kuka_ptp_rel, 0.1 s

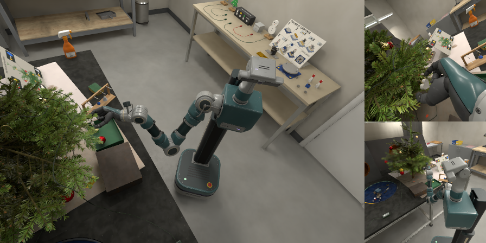R joints 27 19 58 124 -22 -73 78, 321 -669 330, 74 -62 -27, -65 -76 0, 32, tips 15 14 124, 15 79 125, 7 43 73, -10 39 63, -22 41 57. Torso joints 679. Base. Camera 806 -261 1137, -61 0 -80, -19 97 15

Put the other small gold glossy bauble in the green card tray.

PTP_REL {A1 -0.18, A2 -0.02, A3 0.34, A4 1.17, A5 0.43, A6 -0.92, A7 -0.56}
GRIP(31.9)
